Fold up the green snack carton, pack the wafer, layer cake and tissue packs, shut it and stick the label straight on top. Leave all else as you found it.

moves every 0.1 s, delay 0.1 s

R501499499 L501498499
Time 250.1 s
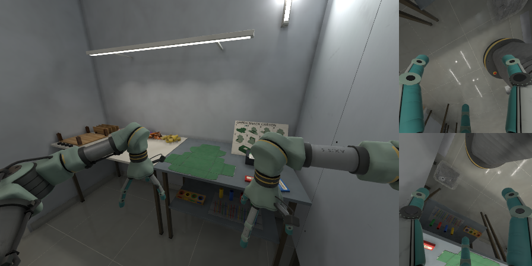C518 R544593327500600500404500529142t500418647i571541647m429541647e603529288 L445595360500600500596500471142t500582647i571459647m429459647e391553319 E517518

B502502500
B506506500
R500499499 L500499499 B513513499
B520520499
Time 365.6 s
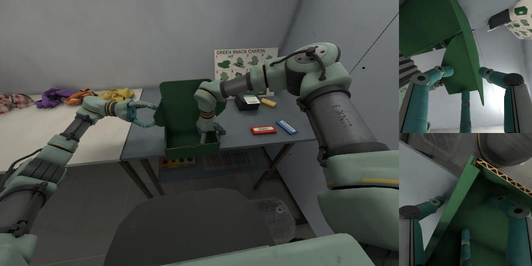C546 R510620360505600501401506486088t500448647i545526647m455526646e565530334 L457583364599510497502513599055t500536646i530482646m470482646e392585297 E492546

L528502504503490501500t500486496i483510493m517510494e505520493
L527502505503485501500t500489497i486508495m515509495
L524500508503484501500t500488497i487507495m513509495
L521499510504486500500i493504497
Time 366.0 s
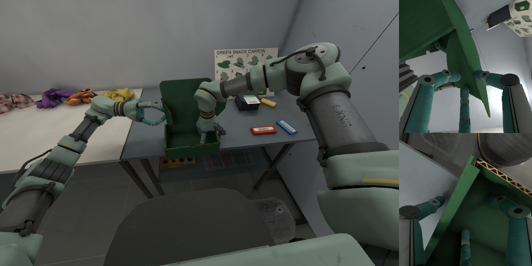C546 R510620360506600501401506486088t500448647i545526647m455526647e565530334 L465584365599511506493509599023t500524643i513492641m486489641e393591294 E492546

L517499510504491500500t500490497i493504497m508507497
Ri490500501m503502501 L513499510505495500500t500491497i494504498m506506498
L510499508506498501500t500492498
L507499507506500501500t500494499i495503499m504504499
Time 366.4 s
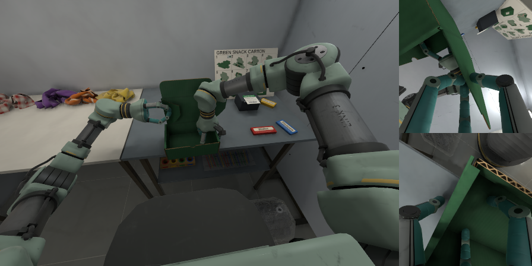C546 R510620360505600501401506486088t500448647i545526647m455526647e565530334 L469583368598510516484504599005t500515641i506496638m493495638e394594293 E492546

Lt500494499i495504499m505504499
Lt500493498i494505498m506505498
Lt500492498m506505498
Rm503504501 Lt500494499i497503499m503503499
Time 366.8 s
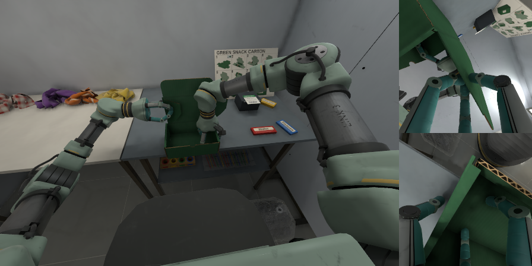C546 R510620360506600501401506486087t500448647i544526647m455524647e565530334 L470583370598510516484500599004t500515643i506496640m494495640e395593294 E492546

Lt500497500i500501501m499501501
Ri492500501 Lt500499500i500500501m499501501
Rm503505501 Lt500500499i499500500m500501500
Lt500501499i500500499m500500499
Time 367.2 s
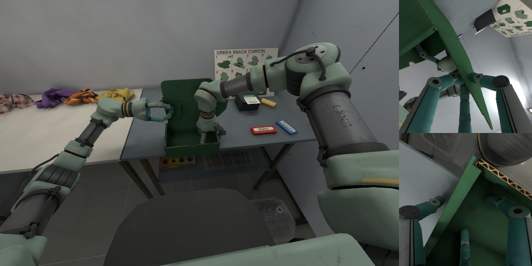C546 R510620360505600501401506486087t500448647i544526647m455525647e565530334 L470583370598510516484500599006t500515644i507495642m493494642e395594294 E492546

Ri493499501m503505501 Lt500502499i501499499m499499499
Lt500503500i503498500m497499500
L502499501t500505501i507497501m494497501
Rm503506500 Lt500508502i512494504m488495504
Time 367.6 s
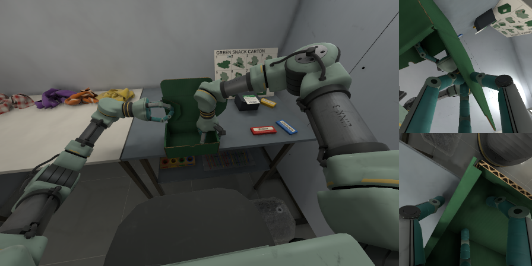C546 R510620360505600501401506486087t500448647i544527647m455525647e565530334 L470583370598510516484500599013t500520644i510493641m491492641e395594294 E492546

Ri494499501 Lt500509502i511494504m484494505
Ri494498501 Lt500509502i510495504m484494505
R502511499i495498501 Lt500505502m487496504
L496499498t500499501m491497503
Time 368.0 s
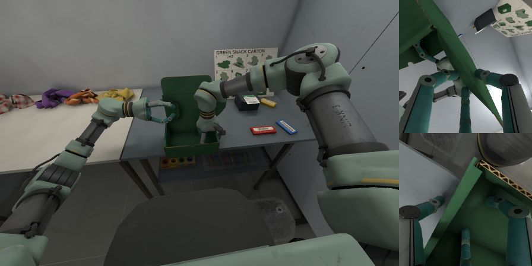C546 R510620360505600501401505486087t500448647i544527646m456527646e564530334 L470583370598510516484500599041t500530647i521487646m474485647e395593294 E492546

L480499491i503499501m496499501
Ri496498501m502504501 L463497483m502501500
L447492475m505502499
L439488471t500498499i500501500m506503498
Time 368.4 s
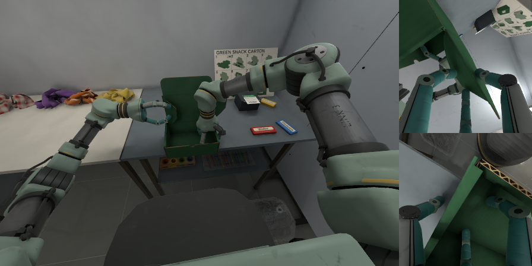C546 R510620360505600501401505486087t500448647i544527646m456527646e564530334 L462583366598510516484500599043t500529647i524486647m472484648e389593290 E492546

Rm501504501 L436485469
L442485472i499500500
Ri496498501 L459489480500500500500
Rm500504501 Lm501500500
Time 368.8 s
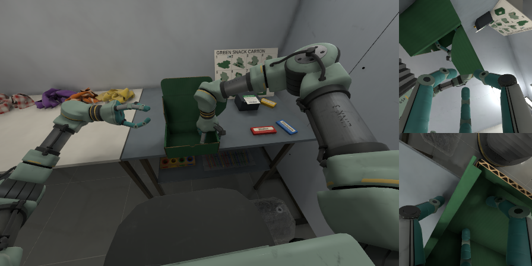C546 R510620361505600501401506486087t500448647i544526646m456526646e565530335 L443579357598510517483500599038t500527646i523486647m476486646e379589280 E492546

hold
Ri497498502
hold
Rm499503501
hold
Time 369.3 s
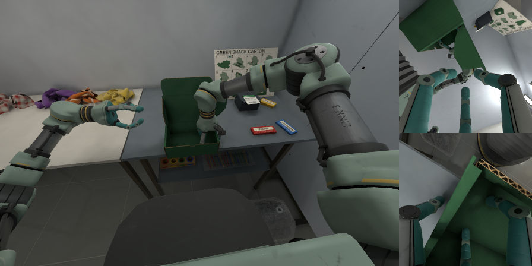C546 R510620361505600501401505486087t500448647i544526646m456526646e565530334 L441578356598510517483500599038t500527646i523486647m477486646e378589279 E492546

Ri498498502
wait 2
Rm498504501 L502499500
R503511497 L502499499 B501500500
R503511496i499498501 L502499498 B502499501
R503511494 L501499497 B504498502
R503511493m498504501 L501499495 B505497502
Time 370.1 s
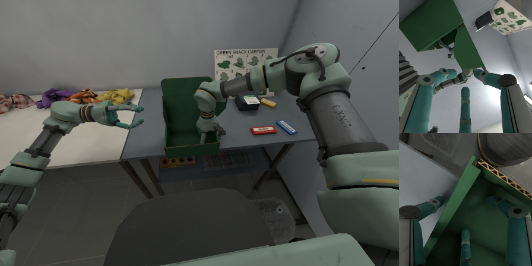C546 R510620360505600501401506486087t500448647i544526647m456526647e565530335 L442578356598510516483500599038t500527646i523486647m477486646e378589279 E492546

R503511491i500499501m497504501 L501499494500501500500 B506496503
R502511489501500497500 L501499492 B508495503
R502511487501501497500m496504501 L500499490 B509495504
R502511486i499498502m495504501 L500499489500501500500 B510494504
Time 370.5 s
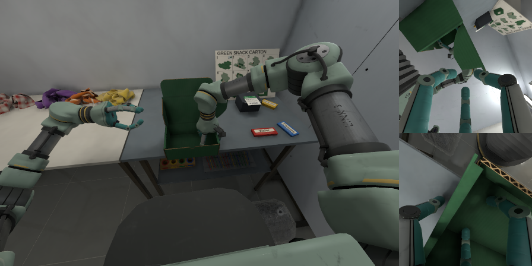C546 R510620358505600501401506486087t500448647i545527646m457526647e565530335 L442578354598510516484500599038t500527646i523486647m477486646e377589278 E492546

R502511484 L500500488 B511494505
R503511482500501498500m494504501 L500499486500502500500 B512493505
R503511481m493504501 L501499486 B513493506
R502511480501502497500 L500499485500502500500 B514492506
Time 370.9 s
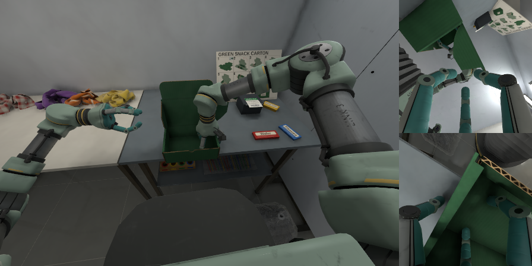C546 R510620353505600501401505488087t500448647i546526646m457526647e567529335 L441578350598510515485500599038t500527646i523486647m477486646e375589274 E492546

R502511479m492504501 L500499484 B515492506
R502511479501502497500 L500500483500502500500 B515491506
R502511478m491504500 L500500482 B515491507
R502511478501502497500m490504500 L500500482500502500500 B516491507
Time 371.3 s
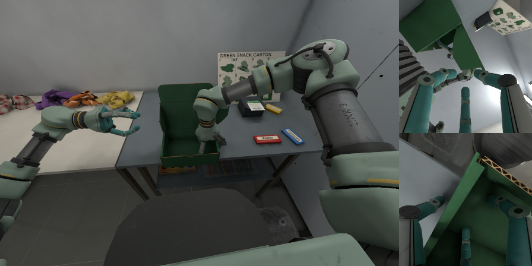C546 R509620347505600501401505489087t500448647i546526647m458526647e568528335 L441578345599510513487499599038t500527646i523486647m477486646e373590271 E492546

R502511477i498497501 L500499482500502500500 B516491507
R501511478501502497500m490504500 L499499482500502500500 B516491506
R502511478501502497500 L499499482500502501500 B516491507
R502511477 L499498482500502501500 B516492507
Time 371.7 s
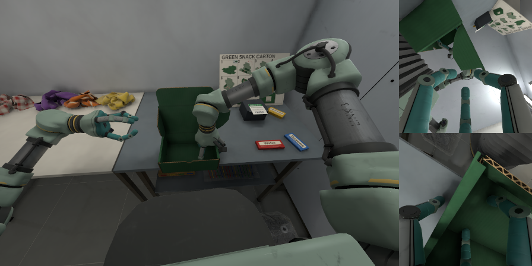C546 R509620340505600501401505491089t500448647i546527646m456527646e568528335 L441578340599510511489500599038t500527646i523486647m477486646e371590266 E492546

R502511478501502497500m491503501 L499499483 B515492507
R501511479i497496502 L499499483500502500500 B514492506
R501511480501502497500m491504501e486501502 L499499483500502500500 B514492506
R502511481m491504501e486502502 L500499484500502500500 B513492505
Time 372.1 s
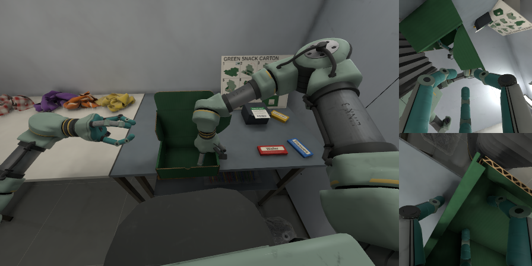C546 R508620333505600501400505493088t500448647i545526646m455526646e567528335 L440578334599511510490499600038t500527646i523486647m477486646e369589262 E492546

R502511482 L500500486 B512493505
R502511483501501496500 L500499487 B511493505
R502511484 L500499488500501500500 B511494505
R502511486500502496500i499496502e491514505 L499499489 B509495504
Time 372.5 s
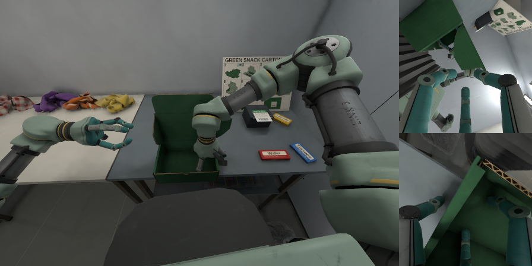C546 R507620327504600501400505494088t500448647i544527646m454526647e566526334 L440578330599510508492499600038t500527646i523486647m477486646e367588258 E492546

R503511488m492503501e495521506 L500499491500502500500 B508496503
R502511489i500496502e499527507 L500499491 B506496502
R503511491i500496502m493503501e499527507 L500499493 B505497502
R503511493i501496502e497524506 L501499495 B504498502
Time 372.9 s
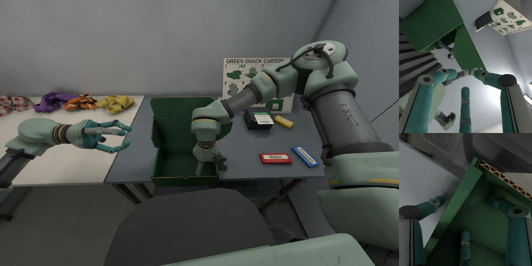C546 R507620324505600501400505495088t500448647i543526647m453526647e567531335 L439578327599510507493500600038t500527646i523486647m477486646e366588256 E492546

Ri502496501m494503500
Ri503495501m495502500
hold
Ri504496502 L501499499
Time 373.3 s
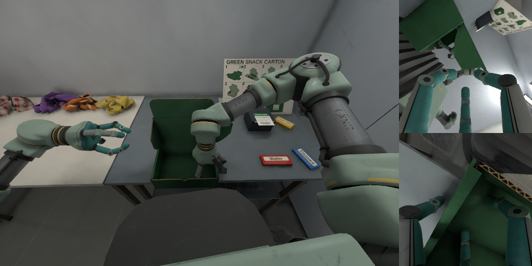C546 R507620323505600501400505496088t500448647i543526646m453526647e568535335 L439578326599510506494500600038t500527646i523486647m477486646e366588255 E492546

R504511498m497503501
Ri505496502
Ri506496502m498503501
hold
Ri507497502m499503501
hold
Ri508497502m499503501
Rm500503501
Ri509497502
Ri509497501 L501499499
Ri509497501m500503501
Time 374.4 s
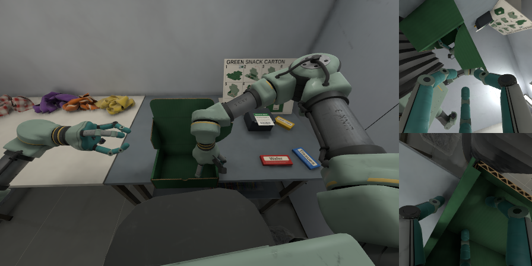C546 R507620323505600500400505496088t500448647i543526647m454526647e568535335 L439578325599510506494500600038t500527646i523486647m477486646e366588255 E492546

R501499499500500500500i510497501m500503501 L504500494495497505500t500503500i503499500m497499500
R501499499 L509501486485491513500
Ri510498501m500503500 L514502476475485522500m498499500
Rm500502500 L517502468469480528500
Ri503499500m500501500 L519503465466478531500
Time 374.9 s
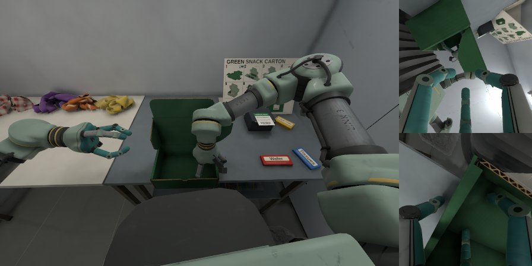C546 R507620322504600500400504497091t500448647i550523647m454528647e569535334 L441579321596526512484514598043t500530646i526485647m474485646e361579248 E492546

Rm501498500 L520504465465477532500
Ri501499500 L522505469464476533500
Ri498502499 L527507475465473533500
R501499500i497503499 L533509483467470534500
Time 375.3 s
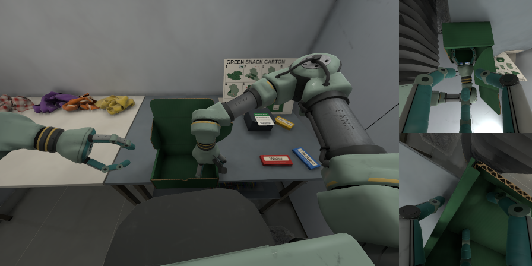C546 R507620322504600500400504496091t500448647i552522647m455527647e568535335 L447582311577561516454537580044t500530646i526485647m474485646e359567253 E492546

R501490500i496503499m500499499 L543512496470466535500
R502478499i496502500 L553515509474462536500
R503455497i497501500 L561516518477459537500
R507436494500499502500t500504500i496499500m503498500 L564519522479459538500
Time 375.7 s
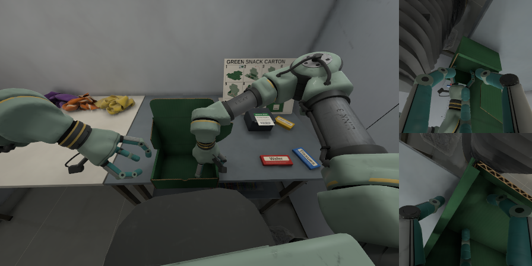C546 R507617322505600500400505496089t500448647i547526647m455526646e569531334 L459588310544589512418535545044t500530646i526485647m474485646e376560288 E492546

R515431493500495508500t500512500i489495500m511494500 L562525522482462535500
R525437493501489516500t500512500i489495500 L556535520485468530500
R536449496505480525500t500511500i489494500m510494500 L545549517490478520500
R543459499510472532500t500505500i496497500m504497500e614514446 L533561514
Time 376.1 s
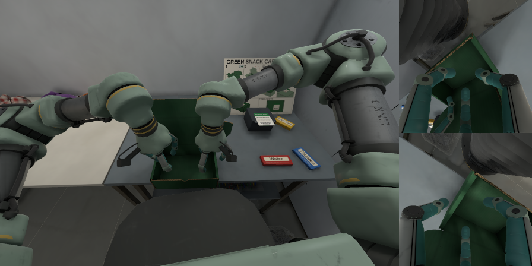C546 R511597321495600501401495490068t500459647i537522647m464521646e586522326 L476596316506600502400506504044t500530646i526485647m474485646e408552313 E492546

R546468503515466536500t500504500i496497500m504498500 L520564509
R546474504519464538500t500503499i496498499m504498499 L510559505
R543480505520465536500t500508498i489494497m510494497 L503545501
R540485505520468533500t500502500i497499500m502498500 L500533499
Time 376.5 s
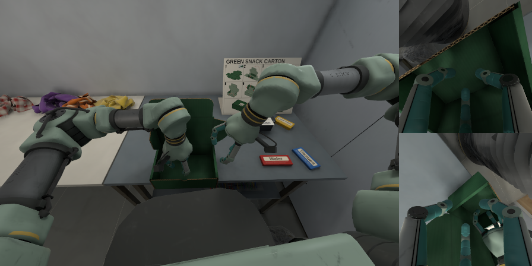C546 R523587322457590506418464455055t500465646i532518646m470518646e621534304 L482615320500600499400499497044t500530646i526485647m474485646e413564315 E492546

R537488507520471530500t500498501i501501501m498501501 L499522499
R534491511522475528500
R534493515524478527500
R533496519526481526500
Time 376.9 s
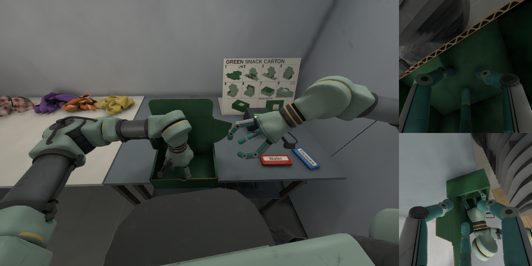C546 R534583325428570505451455425054t500465647i530518646m470517646e636547283 L483621320500600500400500497043t500530646i526486646m474486646e413567315 E492546

R531497521526482525500 Lt500499500i498501500m502501500
R529499522526483524500 Lt500496499i493503498m506503498
R524499527525484524500 Lt500492498i489506497m511506497
R514501539522486527500 Lt500490497i487507495m513507495
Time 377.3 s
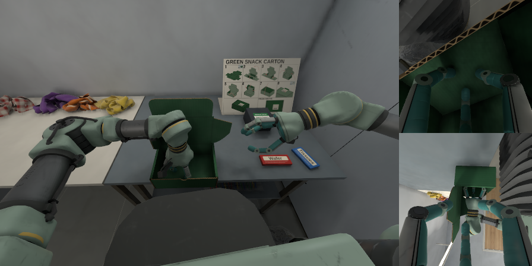C546 R543582331412547505478468408055t500464647i531518647m469518646e640552274 L482621321500600500400500497040t500529645i524486645m477487645e413567315 E492546

R499503551518489528500 Li492505497m508505497
R476506556512492527500e471518564 L501506499500501499500t500504503i509495504m491495504
R457506550507495522500 Lt500507504m488493505
R444506532503497514500 Lt500509505i510494504
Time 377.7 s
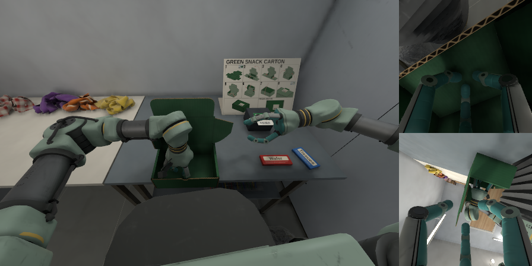C546 R542582346402519499497481402055t500464647i531518647m469518646e633557289 L482621320499600500400499497026t500524644i517490643m483491643e413567315 E492546

R443504514 Lt500509504i509494503m490494503
R458502498 Lt500510504i509494503m491494503
R477499488 Li510494503m491494503
R492499478 Lt500511504i510494503m491494503
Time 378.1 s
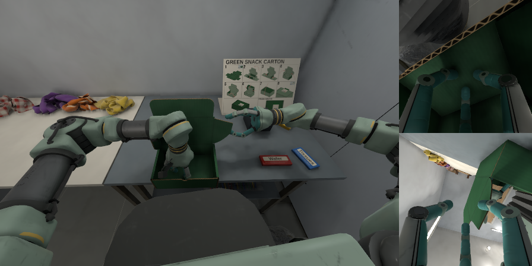C546 R527584351401510497501483402055t500464647i531518647m469518646e627560298 L482621320499600500400499497035t500525645i522487645m477487645e413567315 E492546

R498498471500499500500 Lt500512504i510494504m491494504
R495499467500495500500 Lt500513504i509494504
R489499467500491500500i500502500 Lt500513503i509494503m491494503
R481499471501487500500i500503500 Lt500513503
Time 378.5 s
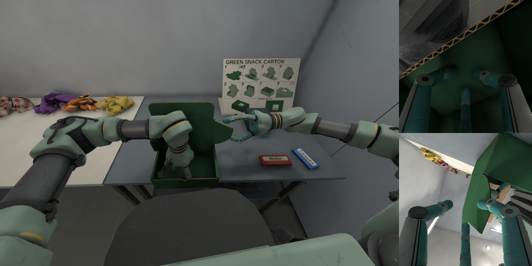C546 R526584343401510496503483401055t500464647i531516646m469518646e630560295 L482621321499600500400499497041t500527646i525486646m475486646e413567315 E492546

R474499476502485500500 Lt500513503i508494503
R469499484504485501500i500505500 Li508493503
R467499492505487501500t500502500i498502500m501499500 Lm492495503
R469499498505494501500t500505499i493499499m506497499
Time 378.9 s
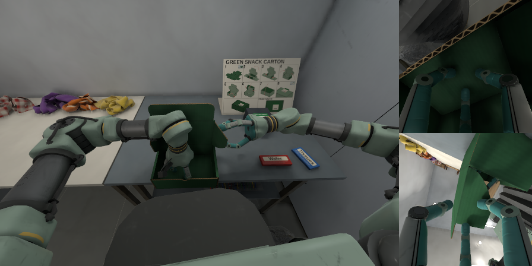C546 R519584335402510481517486403055t500464647i531518646m470518646e625562301 L482621321500600500400500498044t500530647i526485646m474485646e413567315 E492546

R471500501504502500500t500509498i489493498m510494498e487502516 Lt500511502
R472501502503510500500t500513496i484490495m516490495
R473501502503515500500t500511496i486492495m513491495
R476500503503516500500t500512496i487492494m514490494 Lt500508502
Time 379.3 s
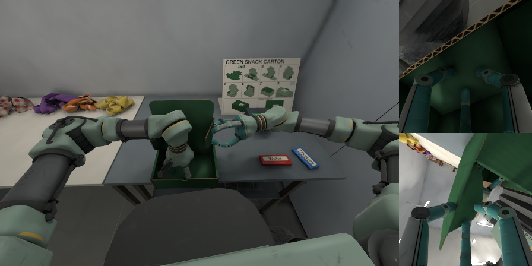C546 R510584336402510482517490402030t500474644i518510643m481513643e622562305 L482620321500600500400500498046t500532647i526485647m473485647e413567315 E492546

R479499505503514500500m508493496
R483499507504510500500t500510497i493495497m508493497 Lt500507502m494496503
R486499507505505500500t500509498i495497499m506494498 Lt500506502
R490498507506502500500i495497499
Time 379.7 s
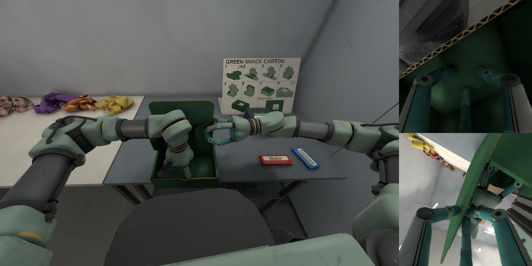C546 R504584337401510496503494400007t500484641i507504638m492506639e622564305 L482620321500600501400500498047t500532647i526485647m473485647e413567315 E492546

R492498505506500500500t500507499i495497499m505496499 Lt500505501m494496502
Rt500508498i495496498m505495498
R493498502503500500500i494495498m506495498 Lt500504501
Rt500508498m505495498 Lt500503501i507494503
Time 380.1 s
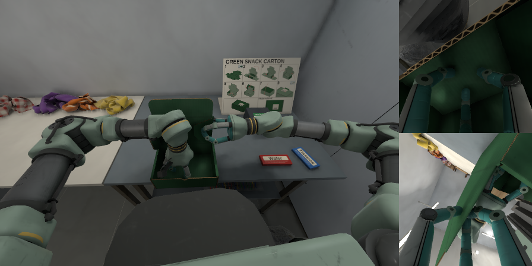C546 R503584339401510497503499400005t500486643i506505640m494506640e620564306 L482620321500600501400500497047t500533647i526485647m473486647e412567315 E492546

Rt500506499i497497500m502496500 Lt500502501
Rt500503500i500499501m499498501 Lt500501501m496494502
Rt500502499i501499500m499499500
Rt500501499i500500499m500499499 Lt500500501i507495503m497494502
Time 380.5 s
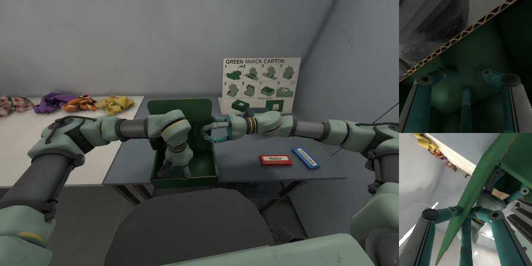C546 R503584339401510497503500400006t500485644i507505642m493506642e620564306 L482620321500600501400500497047t500533647i526484647m472486647e412567315 E492546

R497499499t500499499i500500499m500500499 Lt500500501
Rt500498500i501501500m498501500 Lt500499500m498494501
Rt500497500i503502500m497502500 Lm498494502
Rt500495500i507504501m494503501 Li508497502
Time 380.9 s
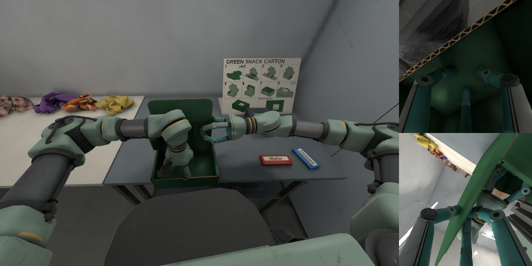C546 R502584339401510497503500400009t500483644i508506641m492507641e621564306 L482620321500600500400500497047t500532647i526483647m472485647e413566315 E492546

Rt500491502i513506504m488505504 Lt500498499m499494501
Rt500490502i515506505m484506505
Rt500491502i510504504m484505505 Li508498502m500494501
Rt500498501m487504504 Lt500497500
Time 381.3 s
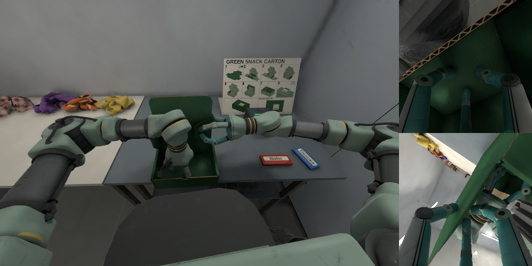C546 R502584339401510497503500400034t500473646i521513645m480513645e621564306 L482620321500600500400500497047t500532647i526484646m472485647e413567315 E492546

R505499499i502500501m491502502
R521498496t500503500i502500501m500499500 Lt500497500m501494502
R540496492m505498499 Lt500496500i507499503
R556492488t500501500m507498499
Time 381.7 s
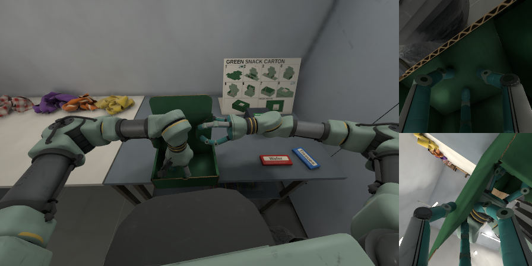C546 R505584339401510497503500400043t500473646i524514647m471516648e624564303 L482620321500600501400500497047t500531647i526483646m472485647e413567315 E492546

R565488485t500502500i497498499m504498499 Li507500503m501495502
R568484482t500501500i499500500 Lm501494501
R562484483 Lm501494501
R543488487 Lt500498499m501494501
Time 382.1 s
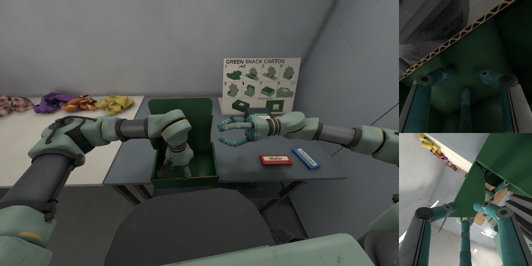C546 R525580335401510498502500400038t500474647i523513647m476514647e635559286 L482620321500600501400500497044t500529647i526485647m473485647e413567315 E492546

R523493493
Lt500499499m501495501
Lt500501500
Lt500502500
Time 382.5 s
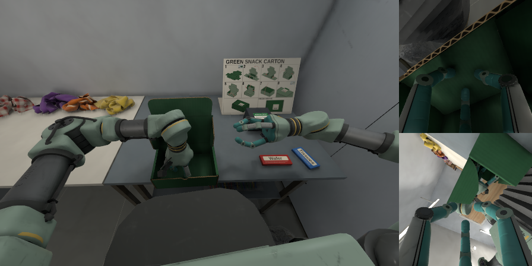C546 R533578332401510498502500400038t500474647i523514647m476514646e637558282 L482620321501600500400501497043t500528646i526485647m474485647e412567315 E492546

hold
R502500499500500496500t500494500i505503500m496503500 L500506497
R513504498500500484500t500485500i512507500m488507500 L502498498500498501500
R525508497501500470500t500481500i517509500m484510500 L504492502502497501500i507498502
